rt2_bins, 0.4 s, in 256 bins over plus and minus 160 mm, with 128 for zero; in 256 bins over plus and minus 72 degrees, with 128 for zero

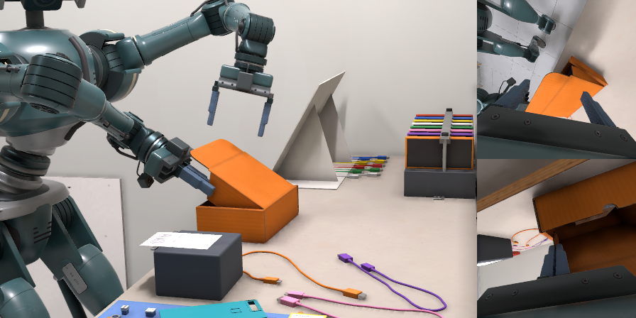R 473 -56 101, 85 5 -52, -2 100 6, 2. L 452 116 198, -17 -22 -96, 91 34 -24, 100. Base. Camera 1143 -1318 432, -42 89 -19, 90 43 -3

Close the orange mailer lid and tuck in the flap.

0 128 128 128 128 128 128 255 130 87 115 132 147 100 24 128 128 128
